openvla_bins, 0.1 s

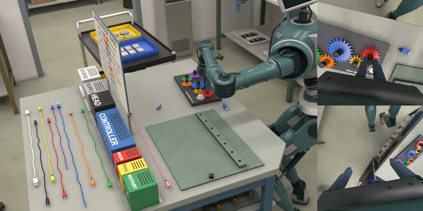R 433 -532 2018, 8 85 52, -38 51 -77, 110. L 237 -93 1880, 9 85 52, 31 48 -82, 17. Base. Camera 986, -8 -85 -52

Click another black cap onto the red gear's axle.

128 128 128 128 128 128 255 128 130 130 128 128 128 0 128 128 128
